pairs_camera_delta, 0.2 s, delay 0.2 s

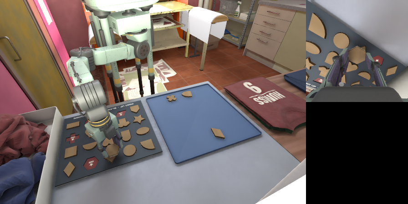R -154 167 578, 6 76 65, -63 53 -56, 46. Base. Camera 558, -5 -76 -65

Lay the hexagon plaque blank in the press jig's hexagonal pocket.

position x=-78 y=+33 z=-8 rotation rx=-0.1 ry=+1.4 rz=+1.7 grip=-6 | base forward=+0 left=+0 turn_left=+0.0
